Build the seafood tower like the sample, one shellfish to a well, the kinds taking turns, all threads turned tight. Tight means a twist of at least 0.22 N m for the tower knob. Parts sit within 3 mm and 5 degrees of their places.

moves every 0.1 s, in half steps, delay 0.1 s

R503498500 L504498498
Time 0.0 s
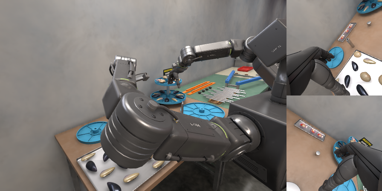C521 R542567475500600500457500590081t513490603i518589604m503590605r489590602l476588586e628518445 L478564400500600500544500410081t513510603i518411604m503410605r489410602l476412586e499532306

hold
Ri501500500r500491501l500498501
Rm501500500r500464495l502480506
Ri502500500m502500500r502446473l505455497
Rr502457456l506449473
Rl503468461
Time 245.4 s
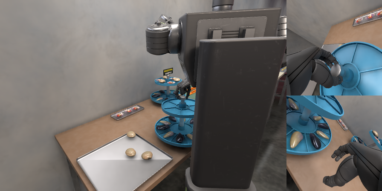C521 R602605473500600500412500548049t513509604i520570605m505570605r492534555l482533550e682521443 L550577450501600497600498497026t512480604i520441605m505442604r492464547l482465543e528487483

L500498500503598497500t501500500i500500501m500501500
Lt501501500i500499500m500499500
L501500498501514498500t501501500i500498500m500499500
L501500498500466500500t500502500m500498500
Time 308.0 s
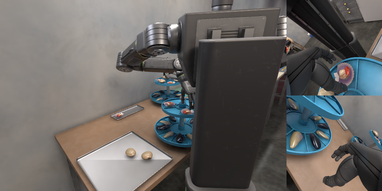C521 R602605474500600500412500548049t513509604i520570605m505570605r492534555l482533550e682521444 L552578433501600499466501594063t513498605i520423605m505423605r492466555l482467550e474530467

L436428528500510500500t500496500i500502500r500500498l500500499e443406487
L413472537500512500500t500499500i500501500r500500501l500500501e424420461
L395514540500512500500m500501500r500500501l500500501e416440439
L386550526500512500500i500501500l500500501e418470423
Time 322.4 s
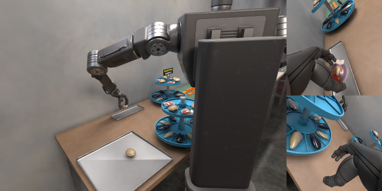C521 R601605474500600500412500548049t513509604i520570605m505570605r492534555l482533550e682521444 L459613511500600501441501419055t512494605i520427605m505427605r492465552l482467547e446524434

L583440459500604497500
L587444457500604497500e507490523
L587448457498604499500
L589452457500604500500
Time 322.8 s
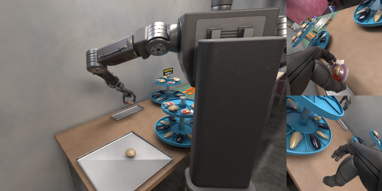C521 R601605474500600500412500548049t513509604i520570605m505570605r492534555l482533550e682521444 L472603505501600501408502462055t512494605i520427605m505427605r492465552l482467547e446522435

L591454455498604499500
L591456455498604499500
L591458455498604499500e526504550
L591460455500602500500e530496558
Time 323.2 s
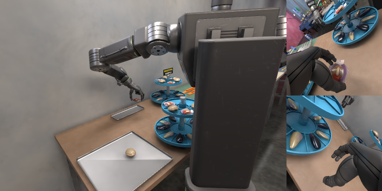C521 R601605474500600500412500548049t513509604i520570605m505570605r492534555l482533550e682521444 L485596499502600500401502516054t512494605i520427605m505427605r492465552l482467547e448522440

L594460455500602500500e534480569
L595462454499604502500e541462580
L595464454499604502500t502497500i500503500e552442594
L594464455499604502500e564428602
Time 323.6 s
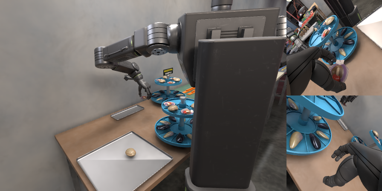C521 R601605474500600500412500548049t513509604i520570605m505570605r492534555l482533550e682521444 L500591492502600500424501565054t512494605i520427605m505427605r492465552l482467547e452520449

L592464454497602500500e577418605
L590466453497602500500e591422600
L589466451499602502500t499496500i499504500m500502500e602420596
L590468453499604502500e614428588
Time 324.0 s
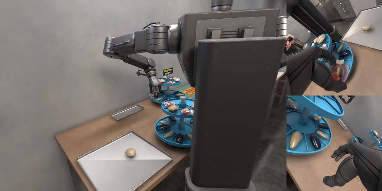C521 R602605474500600500412500548049t513509604i520570605m505570605r492534555l482533550e682521444 L514585486501600499469501595054t514495605i520427605m505428605r492465552l482467547e462509464

L590472453499604502500e628430581
L590472453499602502500e636434570
L593474452500602500500e650438560
L593476452500600500500e661432546
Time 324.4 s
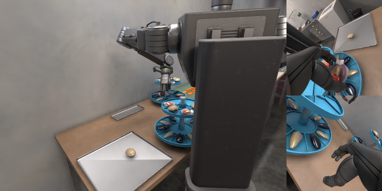C521 R602605474500600500412500548049t513509604i520570605m505570605r492534555l482533550e682521444 L529581479500600499524501597054t512494604i520428605m505428605r492465552l482467547e481498477

L593478452500602500500e675432532
L592484451499600502500e674446518
L593486452499602502500e664464505
L593494452500602500500e656478493
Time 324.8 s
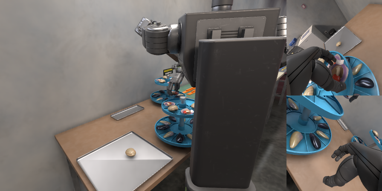C521 R602605474500600500412500548049t513509604i520570605m505570605r492534555l482533550e682521444 L541578473499600499566501575054t512494604i520428605m505428605r492465552l482467547e507487484

L592502454498600499500e648492484
L584518455498596499500e637508478
L571530460498590499500e618520475
L552540471501572498500
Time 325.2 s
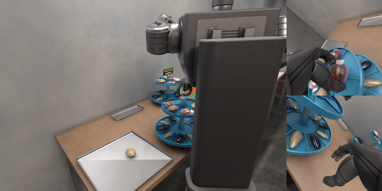C521 R602605474500600500412500548049t513509604i520570605m505570605r492534555l482533550e682521444 L558578465498600499597502523054t512494604i520428605m505428605r492465552l482467547e530485482

L531540481501554498500
L514530489501532498500
hold
hold
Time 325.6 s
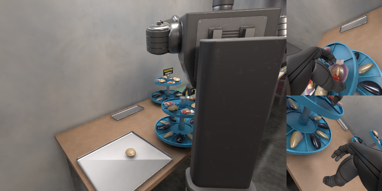C521 R602605474500600500412500548049t513509604i520570605m505570605r492534555l482533550e682521444 L565584462498600500599502489054t512494604i520428605m505428605r492465552l482467547e542489479

L498502499
hold
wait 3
L494500498
hold
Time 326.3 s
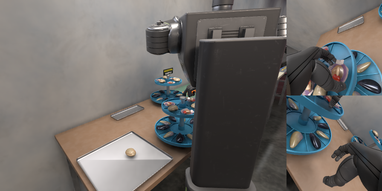C521 R602605474500600500412500548049t513509604i520570605m505570605r492534555l482533550e682521444 L565585462498600500599502487054t512494604i520428605m505428605r492465552l482467547e543490479

hold
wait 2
L495506496500504500500
L497510495500508500500
L497512495
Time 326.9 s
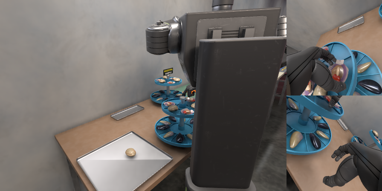C521 R602605474500600500412500548049t513509604i520570605m505570605r492534555l482533550e682521444 L565585462498600500599502487054t512494604i520428605m505428605r492465552l482467547e543490479

L498508496t499497500i500502500e497514503
Lt500499500i500501500m500501500e499510502
L497502497t500501500i500499500m500499500
Lt500501500i500498500m500498500
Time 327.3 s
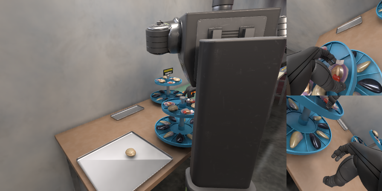C521 R602605474500600500412500548049t513509604i520570605m505570605r492534555l482533550e682521444 L565587461498600500599502483054t512495604i520428605m505428605r492465552l482467547e543492479

Lt500502500i500498500m500497500
Lt500503500i500497500m500497500
Lm500497500
Lt501501500r500500502l500500501
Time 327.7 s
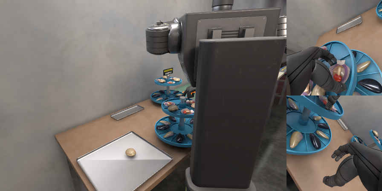C521 R602605474500600500412500548049t513509604i520570605m505570605r492534555l482533550e682521444 L565587461498600500599502483059t512497604i520426605m505426605r492465552l482467547e543492479

Lr500501502
L498496499r500501503
L498488499r500500502l500500501
L496472499500498500500l500500501e493476499
L492454501500496500500r500500501l500500501e486458499
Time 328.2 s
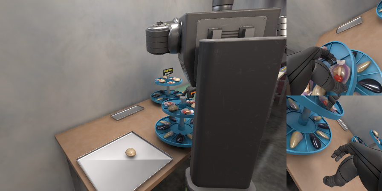C521 R602605474500600500412500548049t513509604i520570605m505570605r492534555l482533550e682521444 L565586461498600500599502483061t513498604i520424605m505424605r492466554l482467548e543491479

L477434507500490500500l500500501e467436499
L457424514500484500500t500498500i500502500m500502500e445428501
L430438526500478500500t500495500r500500499e413442512
L403464537500474500500t500498500r499500500e402454513
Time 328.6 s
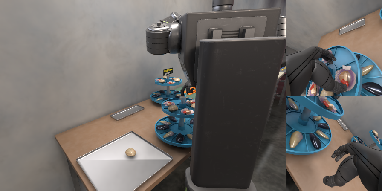C521 R602605474500600500412500548049t513509604i520570605m505570605r492534555l482533550e682521444 L562578462498600500599502487061t513498604i520424605m505424605r492466555l482467549e539483479

L382498546500470500500e396474513
L371522550500468500500r500500501e395490512
L369538550500468500500e390506511
L367544546500468500500e391514507
